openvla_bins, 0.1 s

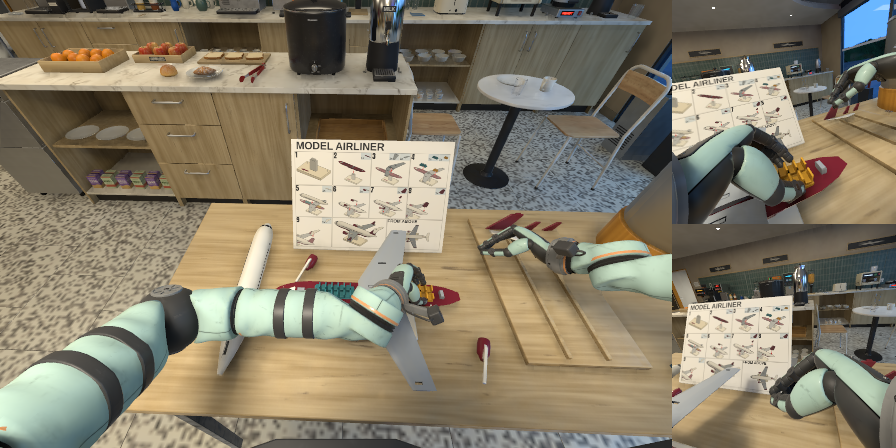R 313 54 596, -75 36 55, 17 -70 69, 0, tips 12 35 103, 19 42 105, 4 41 105. L 172 134 575, 62 47 63, -2 81 -59, 25, tips 13 -20 105, 18 -57 105, 4 -58 105. Base. Head 0 42. Camera 632, 0 -70 -71

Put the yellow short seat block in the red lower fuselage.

128 128 128 128 128 128 0 128 128 128 128 128 128 128 128 128 128 128 128 121 131 125 31 128 128 128 128 128 128 128 129 127 128 128 128 128 128
